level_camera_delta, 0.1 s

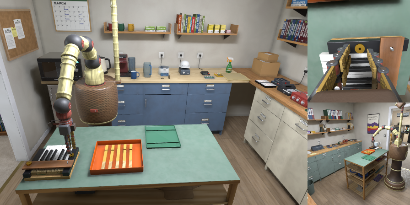R -469 746 942, 0 100 1, 9 1 -100, 37. Base. Camera 853, 1 42 91, 100 -2 0

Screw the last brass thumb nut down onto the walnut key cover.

R498501499 B500500500
